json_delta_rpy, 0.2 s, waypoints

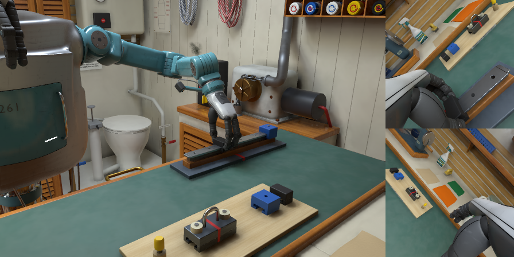R 409 -129 326, 0 0 -100, 100 0 0, 96, tips 15 -12 123, 21 106 124, 4 106 125. L 495 367 57, 0 -1 -100, -98 21 0, 39, tips 15 -19 124, 23 -73 125, 6 -73 125. Camera 1001 -343 391, -62 72 -32, 75 66 1

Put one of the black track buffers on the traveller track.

{"right": {"rotation": {"roll": 0.0, "pitch": 0.0, "yaw": 0.1}}, "left": {"position": {"x": 10.2, "y": 50.6, "z": -0.3}, "rotation": {"roll": 0.7, "pitch": 0.0, "yaw": 0.0}, "grip": 0.25, "thumb": {"thumb_x": 1.1, "thumb_y": -18.6, "thumb_z": -3.7}, "index": {"index_x": -0.8, "index_y": 9.3, "index_z": -2.1}, "middle": {"middle_x": 0.5, "middle_y": 9.4, "middle_z": -3.0}}}
